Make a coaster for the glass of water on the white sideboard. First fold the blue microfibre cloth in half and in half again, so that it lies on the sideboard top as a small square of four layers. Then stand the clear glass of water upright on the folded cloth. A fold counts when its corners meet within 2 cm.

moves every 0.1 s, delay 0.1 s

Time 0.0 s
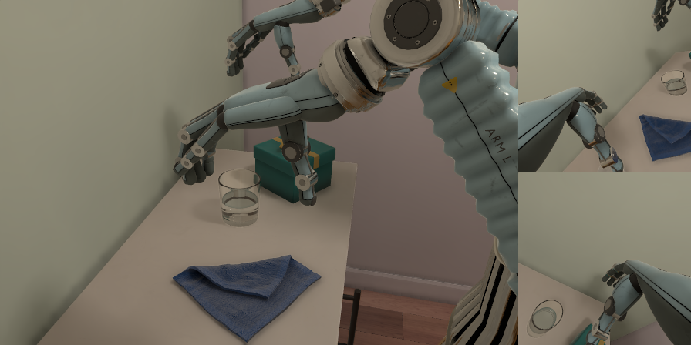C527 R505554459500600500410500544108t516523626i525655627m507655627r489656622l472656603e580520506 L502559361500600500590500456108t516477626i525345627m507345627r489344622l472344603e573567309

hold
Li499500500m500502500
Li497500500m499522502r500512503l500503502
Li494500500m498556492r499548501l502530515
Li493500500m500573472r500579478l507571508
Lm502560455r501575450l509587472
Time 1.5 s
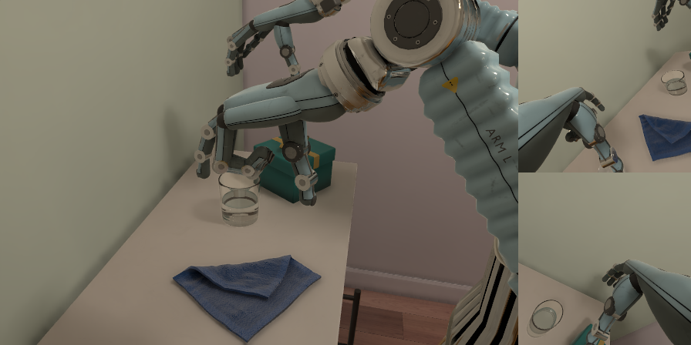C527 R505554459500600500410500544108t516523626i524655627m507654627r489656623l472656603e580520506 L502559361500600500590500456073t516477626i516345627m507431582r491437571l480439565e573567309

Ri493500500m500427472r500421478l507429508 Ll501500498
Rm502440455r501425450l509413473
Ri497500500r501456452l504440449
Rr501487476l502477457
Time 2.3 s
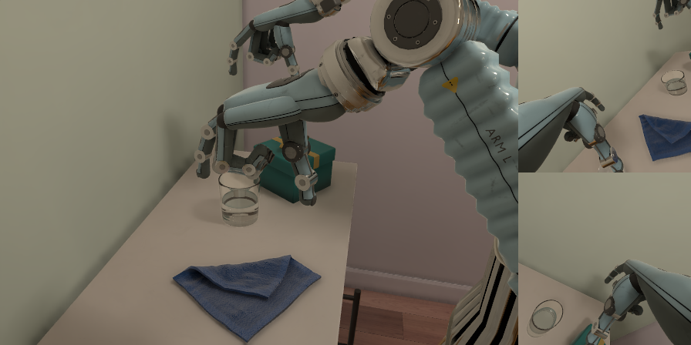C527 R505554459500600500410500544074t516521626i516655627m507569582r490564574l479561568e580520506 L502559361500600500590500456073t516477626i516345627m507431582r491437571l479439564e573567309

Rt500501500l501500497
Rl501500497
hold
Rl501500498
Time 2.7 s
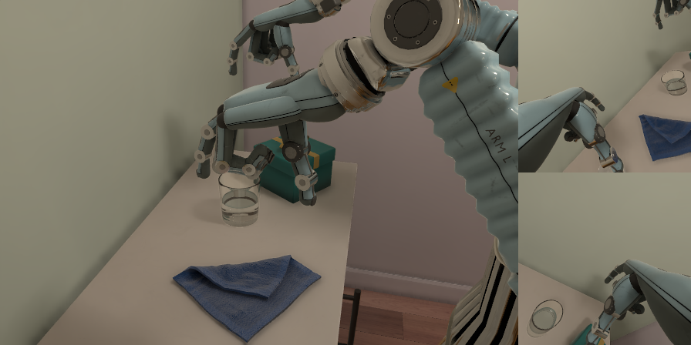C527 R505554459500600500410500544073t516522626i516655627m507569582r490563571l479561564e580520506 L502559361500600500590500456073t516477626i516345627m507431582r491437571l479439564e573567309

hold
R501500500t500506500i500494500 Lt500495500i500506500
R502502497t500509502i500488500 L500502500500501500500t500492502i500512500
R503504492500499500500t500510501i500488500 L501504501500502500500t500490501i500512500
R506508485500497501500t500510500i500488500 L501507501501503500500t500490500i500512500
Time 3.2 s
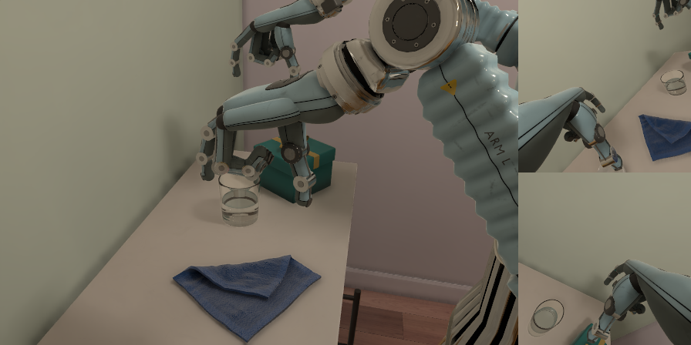C527 R505555458500600500410500544062t516529627i516646627m507569582r490563571l479561563e580520506 L502560361500600500589500455063t516472627i516354627m507431582r491437571l479439564e573567309

R509512479500497501500t500513500i500488500 L500511501501505501500t500487500i500512500
R511516472501496501500i500488500 L499515501501507501500i500512500
R513520466501495501500i500488500 L499518501501508501500i500512500
R515522462500494502500i500488500 L500520502501509501500i500512500
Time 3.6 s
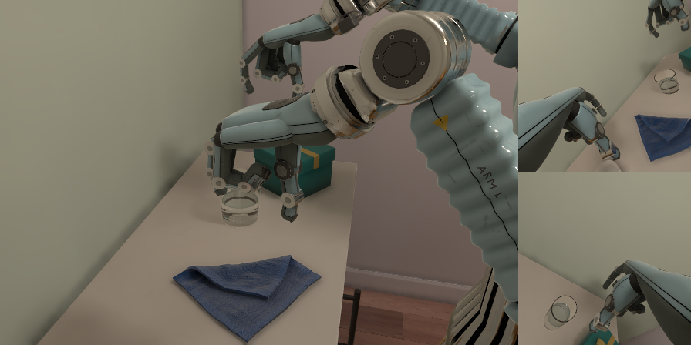C527 R510562446498600501407498538042t516541629i516630627m507569582r490563571l479561563e576522501 L501567362499600502584502446042t516460629i516370627m507431582r491437571l479439563e575574309

R516523461500494502500t500504498i500488500 L500521502501510501500t500496498i500512500
R516523460500494502500t500506500i500490500 L500521502501510501500t500494500i500510500
R516523459500494501500t500511500i500495500 L499521502501509501500t500489500i500505500
R516523460500494501500t500512500i500497500m500499500 L499522502501509501500t500488500i500503500
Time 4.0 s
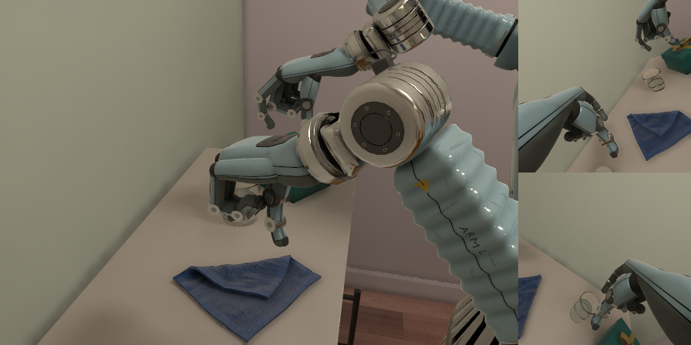C527 R517572428495600501404495529029t516547628i516617627m507570582r490563571l479561563e571526491 L501576363498600503575504434029t516453628i516383627m507431582r491437571l479439563e578582311

R515524462500493502500t500512499 L500522501501510501500t500488499
R514526465500493502500t500511499 L500523502502511501500t500489499
R513527468500494501500t499501500i500496500m500499498r500500499l501500498 L500525502502511501500t499499500i500504500m500501498r500500499l501500498
R511528472500495501500t499504499i500499500m500499500r500500501l501500500e494506476 L500527501501512501500t499496499i500501500m500501500r500500501l501500499
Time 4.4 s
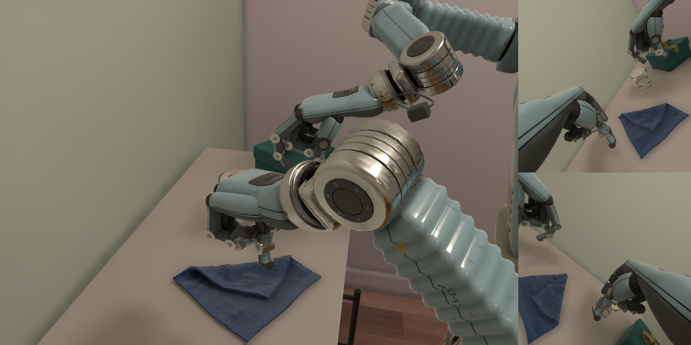C527 R523584412492600501402492520016t517559627i516615627m507570582r490563571l479561563e566531480 L501587363497600506563507423016t517441627i516385627m507431582r491437571l479439563e580588314

R510530477500495501500t499502500i500498500m500499499r500499500l501500499e496504478 L500527500501512501500t499498500i500502500m500501499r500501500
R508532482501495502500t499504500i500499500m501499496r500500497l501500497e495513483 L500528501502513501500t499496500i500501500m501501496r500500497l501500497
R507534485500495502500i500501500m500499500r500500501l501500500e495520487 L500530501502514502500i500499500m501500500r500500501l501500500
R506533486500495501500i500502500r500500501 L499530501501513502500i500498500r500500501
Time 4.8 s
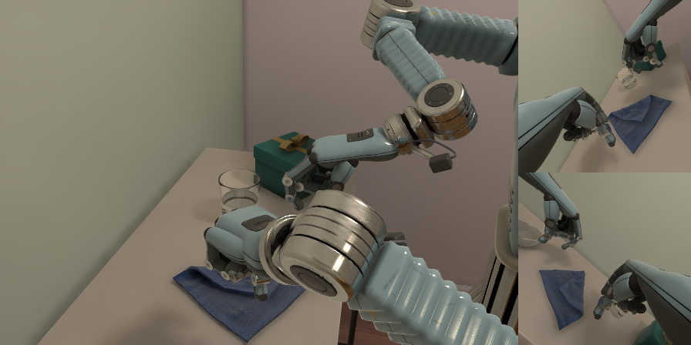C527 R526596404490599501401490513013t517561627i516613627m507570581r491563569l479561561e565534472 L501598364497600509549509413013t517439627i516387627m507431581r491437570l480439561e580593316

R506529487500496501500 L500526501501512501500
R505526489500497501500t499501499 L501522500501510501500
R504521492500497500500 L500518500500507501500
R503513495500498500500 L501512500500505500500
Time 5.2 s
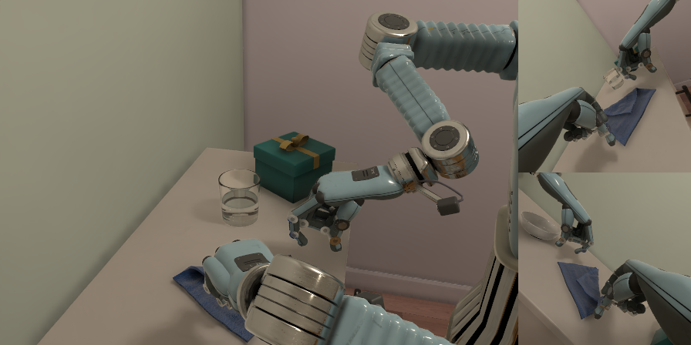C527 R528609399488599501401488507014t517561627i516615627m506569582r491563571l479561563e564542467 L500609364496599511533512406014t518438628i516385627m507431582r491437571l480440563e578597320

R502508497 L501507501500504500500
R501504498500499500500
hold
hold
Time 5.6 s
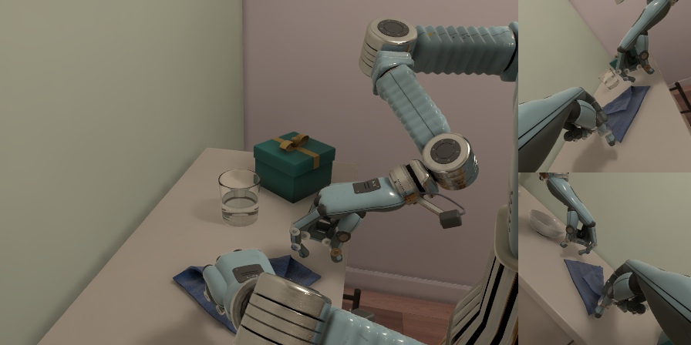C527 R529612397488599501401488505013t517563627i516615627m506569582r491563571l479561563e563544465 L500612364497599512529512405014t518438628i516385627m507431582r491437571l480440563e577597321

L500500500
L500500500
hold
R499503501 L501502501
R497508500 L501507503
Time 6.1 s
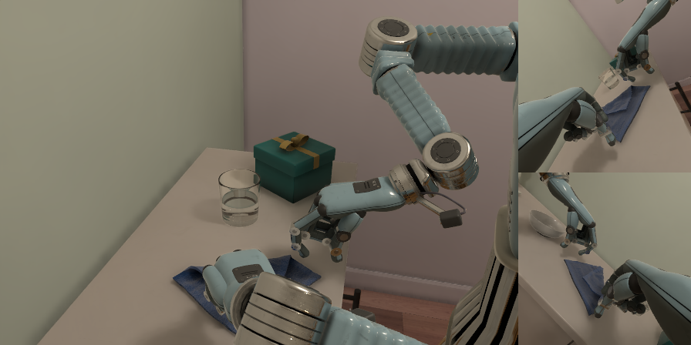C527 R529612397488599501401488505013t517563627i516615627m506569582r491563571l479561563e563544465 L500612364497599512529512405014t518438628i516385627m507431582r491437571l480440563e577597321

R495513499 L500513505
R493516499500501501500 L500517506500501500500
R495517499e500515497 L500517505
R497514500e501518500 L500514503
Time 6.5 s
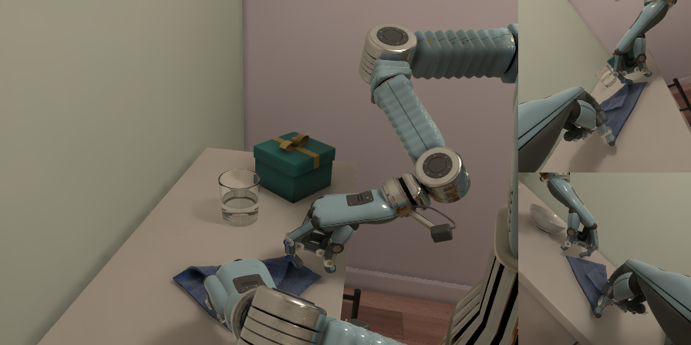C527 R526619397488599501401488506013t517563627i516615627m506569582r491563571l479561563e563549463 L500620366497599512528512405014t518438628i516385627m507431582r491437571l480440563e578600323

R499511500e501515502 L500510502
R500508500e501513502 L501507501
R501505500e501511502 L501505500
Re500504502 L500502500
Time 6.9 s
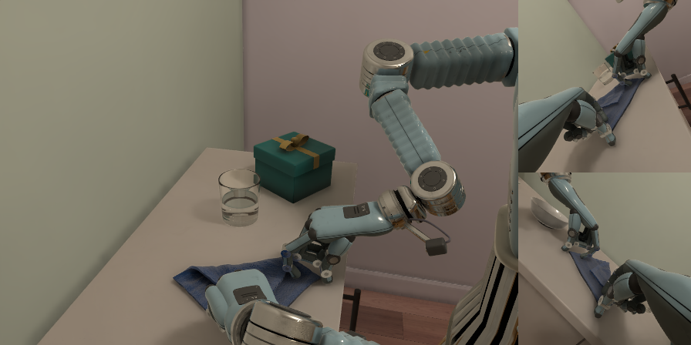C527 R526623397487599501401487506013t517563627i516615627m506569582r491563571l479561563e564554464 L500623367497599512528512405014t518438628i516385627m507431582r491437571l480440563e579601324

hold
Lt498499499
hold
R500500500 Lt498501499i500498500
R500501500 L501501500t498501500m500501500
L501502500
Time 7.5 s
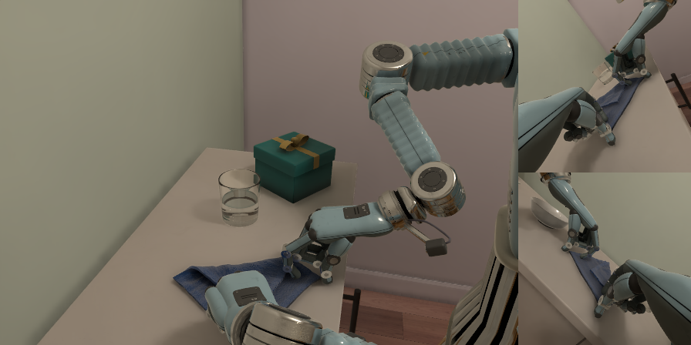C527 R526623397487599501401487506012t517563627i516615627m506569582r491563571l479561563e564555464 L500623367497599512528512405014t518438627i516384627m507430582r491437571l480440563e579602324

R500501501 L500501501
Rt499499500
Lt498501500
hold
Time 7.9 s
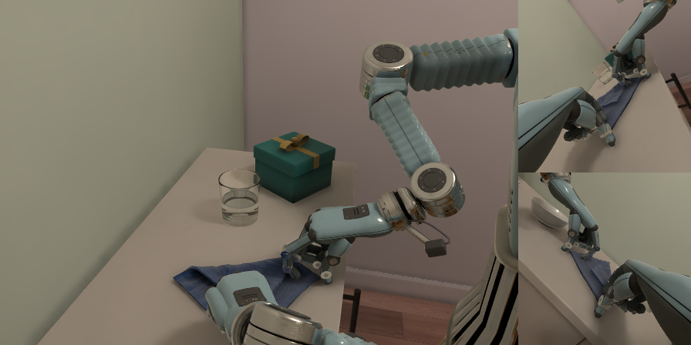C527 R526624397487599501401487506013t517563627i516615627m506569582r491563571l479561563e564555464 L500624367497599511528512405016t517439627i516383627m507431582r491437571l480440563e579602324

R501501500
R501502500
R500502500t499505499i500495500 L501502500t499495499i500505500
hold
R499502499i500495500 L501501501i500505500
R498501499500500500500t500505502i500495500 L501501502t499495499i500505500
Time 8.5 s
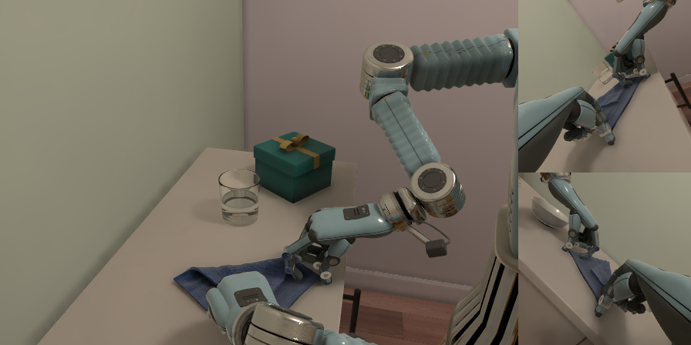C527 R526624396488599501401488506008t516565627i516611627m506569581r491563571l479561563e564555464 L501624367497599511528512405011t517436627i516388627m507430582r491437571l480440563e579602324

R497501499t500505501i500495500 L501501502t499495500i500505500
R497502499t500505501i500495500 L501501502t499495502i500505500
R498504499t499506498i500495500 L501501502t499495501i500505500
R498503499i500495500 Lt499492499i500505500
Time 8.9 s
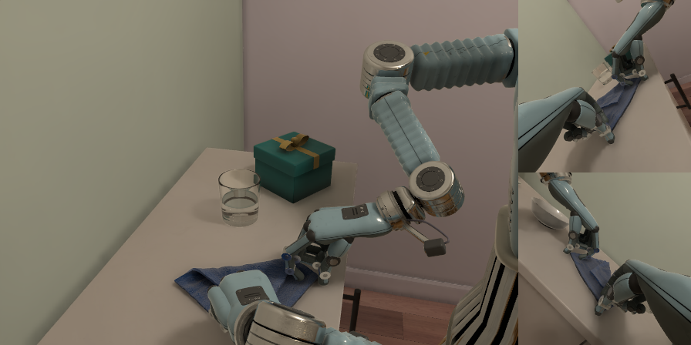C527 R525623396488599501401488506002t517569628i516607627m506568582r491563571l479561563e564555464 L501623367497599511528512405003t517431628i516393627m507432582r491437571l480440563e579602324

R497503499i500495500 L501504502i500505500
R498502498 Li500505500
Ri501495500 L502502502
R498501499 Li501505500
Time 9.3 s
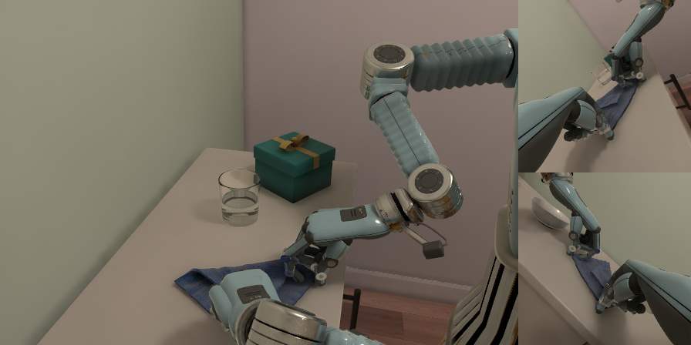C527 R525624395488599501401488506000t517571627i516605627m506569582r491563571l479561563e564555463 L501624368497599511528512405000t518427627i516396627m507432582r491437571l480440563e580602324

R498501499t499499501i500495500 L501502501t499495500i501505500
Ri500495500 Lt498494499i501505500
R500502499i500495500 Lt498496499i500505500
Ri500495500 Lt498501500i500505500
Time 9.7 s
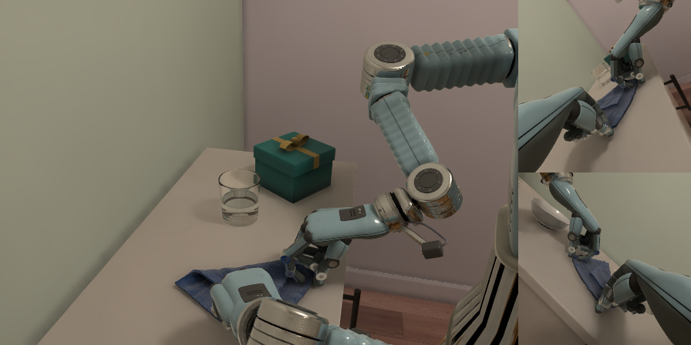C527 R524623395488599501401488506000t517571628i517601628m506567582r491563571l479561563e564555463 L502623368497599511528512405000t518421626i517399628m507431582r491437571l480440563e580602324

R499501501i500495500 L499499501t498495499i500505500
R497495502i500495500 L497493503t498496499i501505500
R495486505i501494499 L495485505i501505500
R494477507 L494476507t498495498i501506499
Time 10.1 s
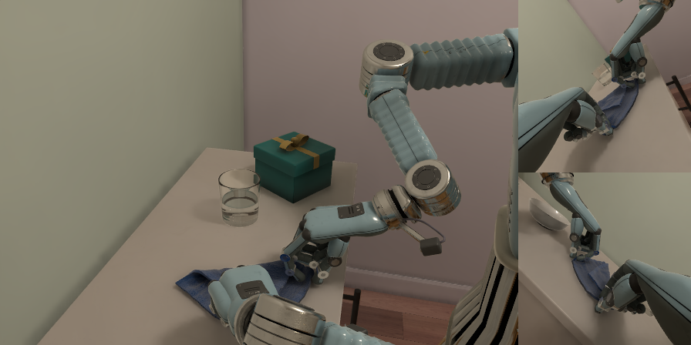C527 R523620396488599501401488506000t517571628i518598628m506567582r491563571l479561563e563553464 L500621369497599512528512405000t518420626i518403628m507430582r491437571l480440563e578602324

R494476507i501494499 L494476507i500506499
R494481505i500495500 L495481505t498497499i500504499m500501499
R496488503i500495500 L497488503t499491497i502512496m500501496r500500497l500500497
Rt499502500i499500500 L499495502t499485494i503519493r500501496l501500496
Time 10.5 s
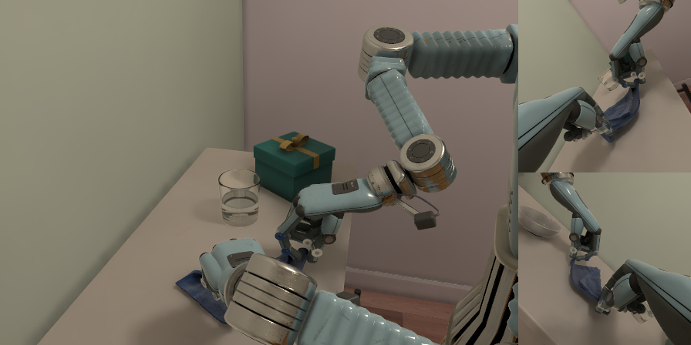C527 R520612398488599501401488506000t517570628i518594628m506568582r491563571l479561563e563548467 L498613371497599511528512405000t518420626i518403628m507431582r491437571l480440563e574599323

Rt500512496i501493497m501501498r500500498l501500498 Lt500482492i504521491m500501496
R501500500t500519494i503485494m501499496r500500496l501500496 Li504521492m500501496r499500496l501500496
Rt500521492i504480492 Lt500482492r499500496
Rm500499496r500500496l501500496 Ll501500497
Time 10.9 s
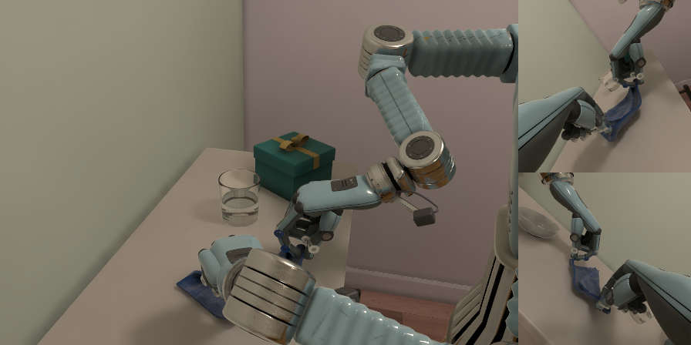C527 R520612398488599501401488506000t518575627i519593627m507569581r491563569l479561560e563547468 L498612372497599512528512405000t518417625i518406627m507430581r491438566l480439558e574598323

Rm500499496r500500496l501500497 Lm501501496r500500496l500500497
Rm500499496l501500497 Lr500500496l500500497
Rm500499496r499500496l500500497 Ll500500497
Rr499500496l500500497 Lt500486494m501501497r500500498
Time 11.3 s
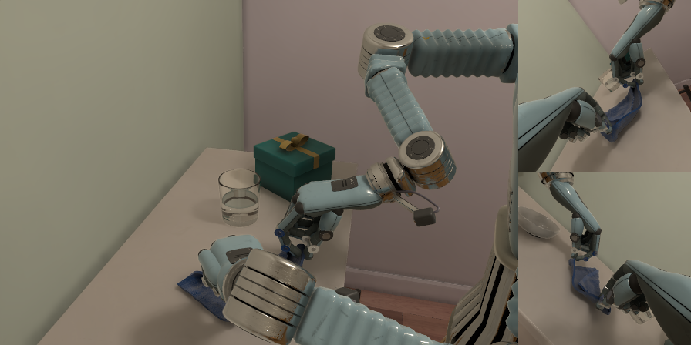C527 R520612398488599501401488506000t518576627i518593627m507570580r491562564l479561556e563547468 L498612372497599512528512405000t518417625i519406628m507430581r491438561l479439554e574598323

Rl500500497 L500499500500499500500t499494498i501510496r500499501l501500501
Rm501499496r500501497l500501497 L500499501500498500500t498509502i498491500m500501499r500500503l501500502
Rl500501497 L500500501500497500500t498519502i497479500m500501501r499499507l501500508
Rr500501498 L499500501500497500500t499520502i498476500l500499505
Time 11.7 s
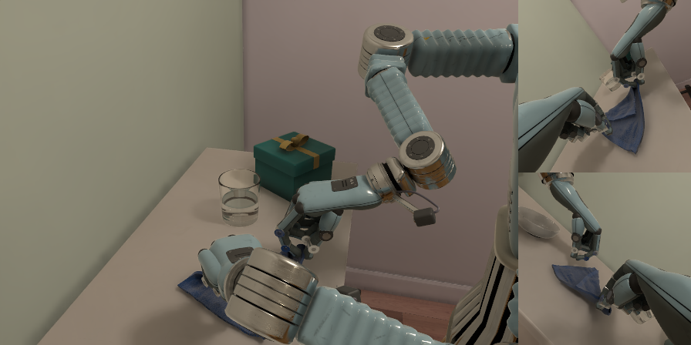C527 R520612398488599501401488506000t518576627i518593627m507570579r491563560l478562552e563547468 L498612372497599512531512406000t518425627i517398628m507430581r491438564l479439556e575599323

Rm500499496r499502498 L499499501500496501500t499514501r500500504l501500504
L499499502500496501500t499507500r500500503l501500502
L500499502500496500500r500500503l501500502
Rm500499496 L500500502500496500500t499506498l501500502
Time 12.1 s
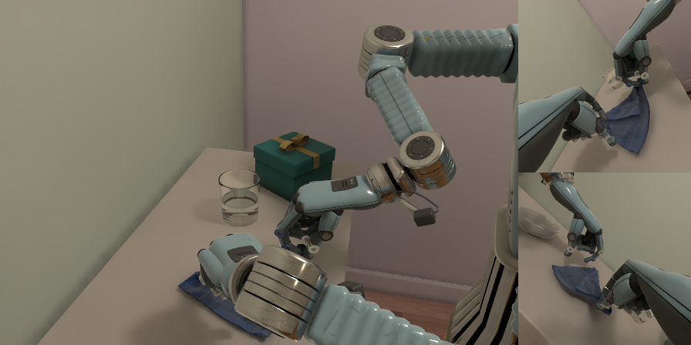C527 R520612398488599501401488506000t518576627i518593627m507570579r490564558l478562551e563547468 L497612373496599511536512407018t517441629i517382627m507430582r491438570l479439561e576600323

L499504501500497500500t500499498r500499502l501500502
L499508501500498500500
L500513500
Rm500499496 L501517500t499499500
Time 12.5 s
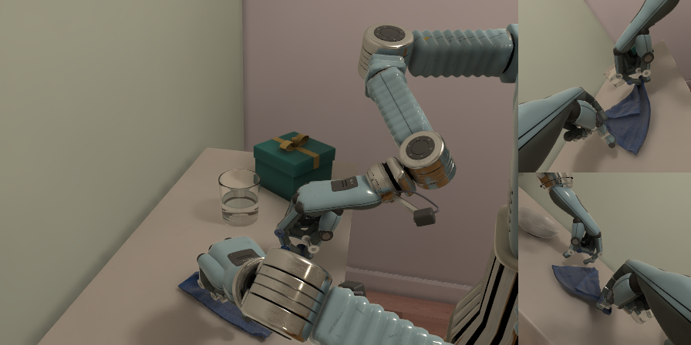C527 R520612398488599501401488506000t518576627i518593627m507570579r490564558l478562551e563547468 L497615373495599511539512409018t517440627i517382627m507430581r491437572l479439563e578601324

L501516500
L500511500
L500505500
hold
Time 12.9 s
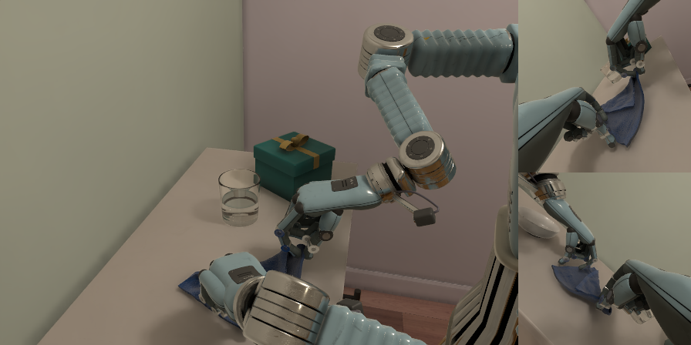C527 R520612398488599501401488506000t518576627i518593627m507570578r490564558l478562551e563547468 L497620373495599511539512409018t517441627i517382627m507430582r491437572l479439563e579603325

hold
hold
hold
L501499501
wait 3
R501501500 L506497498i500501500
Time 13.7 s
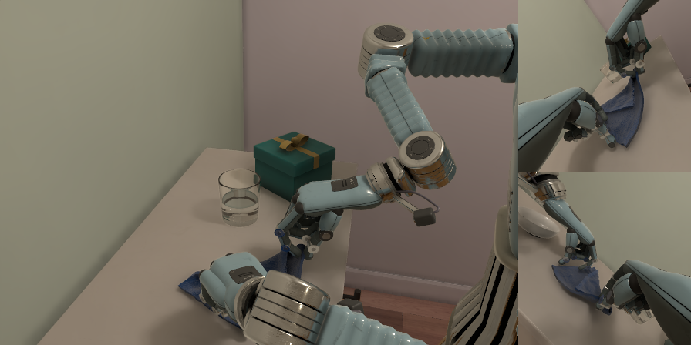C527 R520612398488599501401488506000t518576627i518593627m507570578r490564558l478562551e563547468 L497620373495599511539512409018t517441627i517382627m507430582r491437572l479439563e579603325

R502502499 L512494496t499498500i500503500m500502497r500500497l501500497
R504503498 L516492493500501500500t499500500i500501500m500501500r499500500l501500500
R505505497 L518494492t499498500i500502500m500501498r499500498l501500498
R506506497 L514501491500501500500t499500500m501501500r500500501l500500501
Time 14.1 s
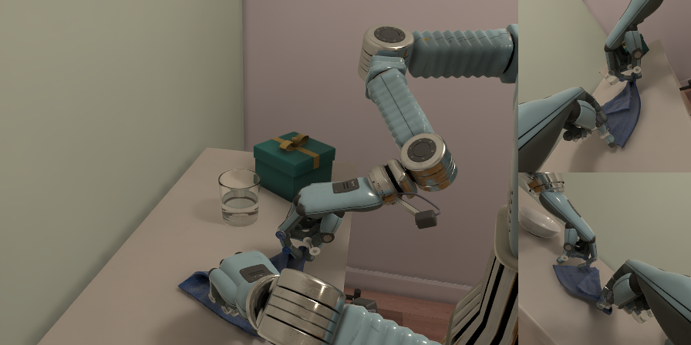C527 R521613398488599501401488506000t518576627i518593627m507570578r490564558l478562551e563548467 L502618370495599511538512408017t517440628i517384627m506430581r491437571l480439562e585603322

R506506497 L509508491t499498500i500503500m501501498r500500499l501500499
R506507497 L505511494m501501496r500500497l501500497
R505507497 L502511498t499497499i499499500m500501500r500499501l501500501
R505506497 L501509500t499499500i500501500m500501499r500499501l501500501
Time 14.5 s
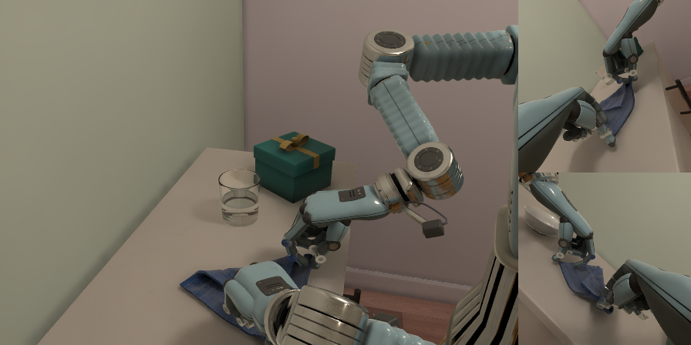C527 R524616396488599501401488506000t518576627i518593627m507570578r490564558l478562551e563550464 L506621367495599511538512408014t517439628i517387627m507430581r491438569l479439560e588604322

R505505497 L500507500t499498499i500498500m500501501r500499503l501500503
R504504498 Li500499500
R503503499 Lt499496499i500505500
Lt499495499i500505500
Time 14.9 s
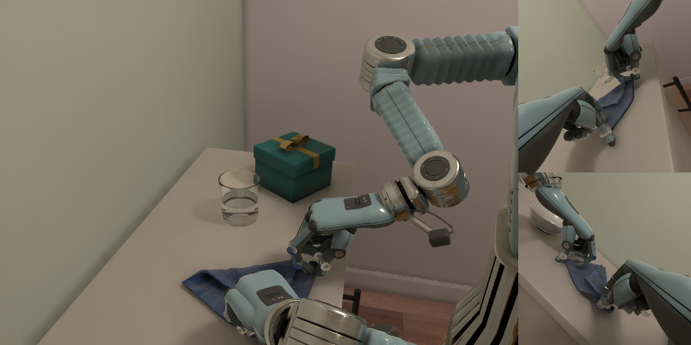C527 R526618395488599501401488506000t518576627i518593627m507570578r490564558l478562551e563552463 L506624367495599511538512408014t517438627i516385627m507430581r491437572l480439563e588605323

R502500500 Lt499495499i500505500
L501500501t499495499i500505500
R501500500 L501500502t499495502i500505500
R501499500 Lt499495500i500505500
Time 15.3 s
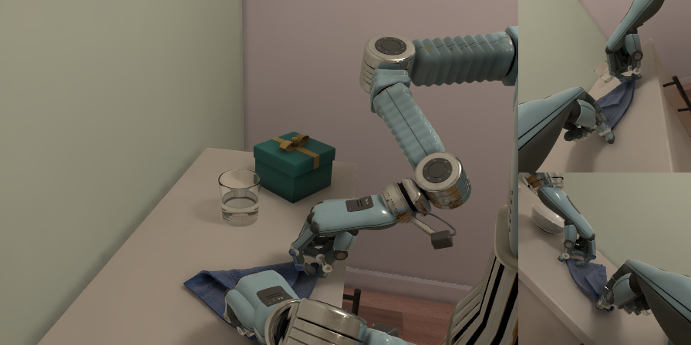C527 R526619395488599501401488506000t518576627i518593627m507570578r490564558l478562551e563552463 L506624367495599511538512408006t517434626i516391627m507430581r491437572l480439563e589605323

R502499500 Lt499494499i500505500
Lt499495498i500505500
R501500500 L501501501
R502500500 Li501505500
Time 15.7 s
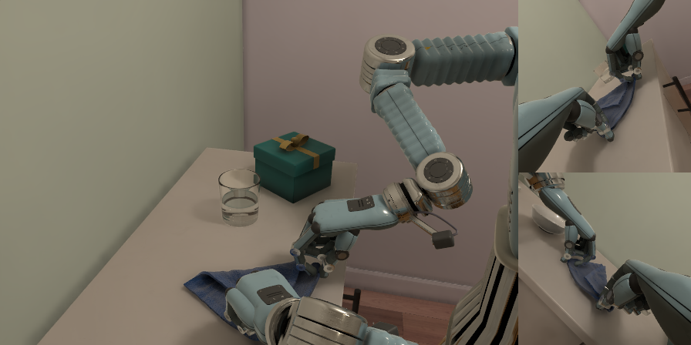C527 R527619395488599501401488506000t518576627i518593627m507570578r490564558l478562551e563552463 L506624368495599511538512408000t517429627i516395627m507431582r491437572l480439563e589605323

R502500500 Li501505500
L501500501
R501500500 Lt498501502i500505500
Lt498503502i500505500
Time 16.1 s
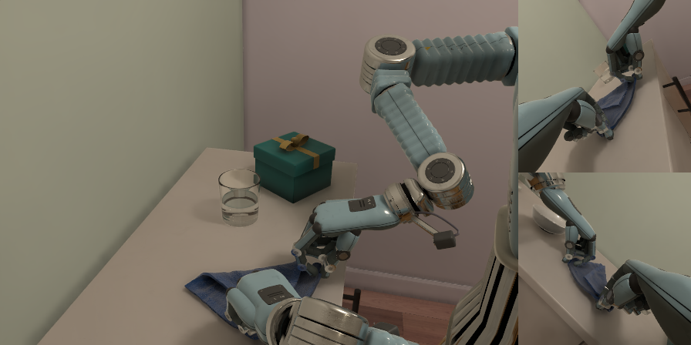C527 R527619395488599501401488506000t518576627i518593627m507570578r490564558l478562551e564552463 L506624368495599511538512408000t517427627i517398628m507431582r491437572l480439563e589605323

Li500505500
R500500500 Li500505500
R500499500 Li500505500
R499496502e500501504 L499500502i501505500
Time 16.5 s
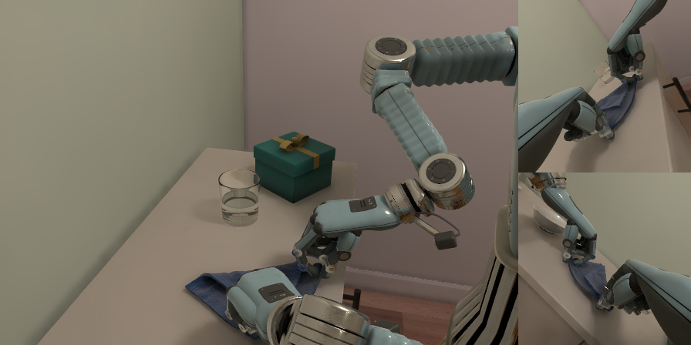C527 R527619394488599501401488506000t518576627i518593627m507570578r490564558l478562551e564552462 L506623368495599511538512408000t518427628i517402628m507434582r491437572l480439563e589605322

R497493505 L498495503i501506500
R494489508 L496488505
R494485509 L494481506i500506500
R495486508 L494479506t499495496i501507497m500498498r499500498l500500498
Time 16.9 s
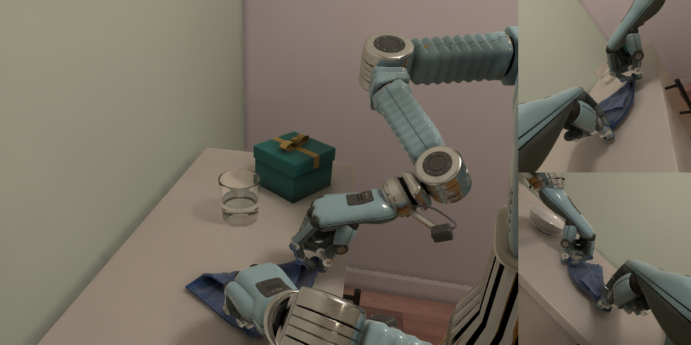C527 R525615397488599501401488506000t518576627i518593627m507570578r490564558l478562551e563549466 L505620369496599511538512408000t518428628i518407628m507434582r491437572l480439563e586603322

R496491506 L494481506t500489494i503514494m501500497r499501496l501500496
R498495504 L496485504t500485492i504519492m501501496
L497490503t500483493i503520492m501501496r500500496l501500496
L499495502m500501496r500500496l501500497
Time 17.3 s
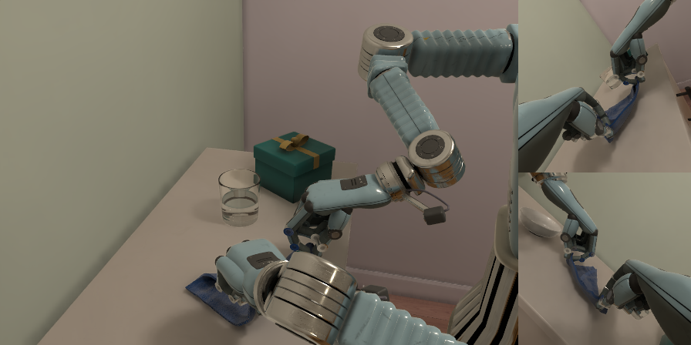C527 R524612399488599501401488506000t518576627i518593627m507570578r490564558l478562551e563547469 L503612371495599511538512408000t518426626i519410626m507434580r490438568l479439559e582600321

Lm500501496r500500496l501500497
Lm500501496r500500496l500500497
Lm501501496r500500496l500500497
R500499500 L500499500r500500496l500500497
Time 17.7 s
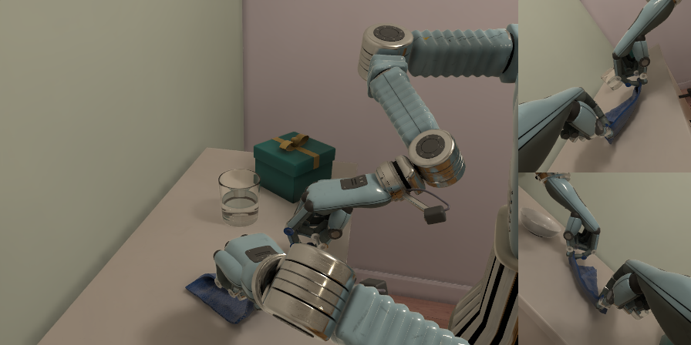C527 R524612399488599501401488506000t518576627i518593627m507570578r490564558l478562551e563547468 L502612372495599511538512408000t518426626i519410626m507433579r491438563l479439555e582600321

R498496500500499500500 L499496500500499500500m501501496l501499497
R496491501500498500500 L499492500501498500500r499499497l501499497
R492484503500496501500 L498486499501497500500m500501496l500499498
R488477504500494501500 L496481498500495500500r499498498
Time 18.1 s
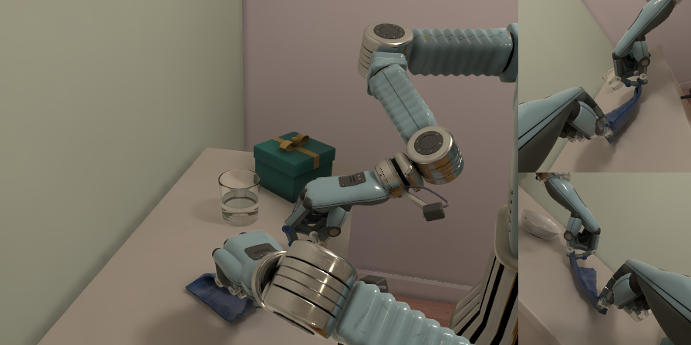C527 R523609399488599501401488504000t518576627i518593627m507570578r490564558l478562551e564544471 L502609372495599512540513409000t518426626i519410626m507433579r491438559l479438552e581599321

R485470504500492501500 L495474498500492501500m500501496l500500499
R482465504499491501500 L494469498501491501500r500498499
R479463505499490502500 L493466498502490501500m500501496
R478465506500489502500 L491465498502489501500m500501496
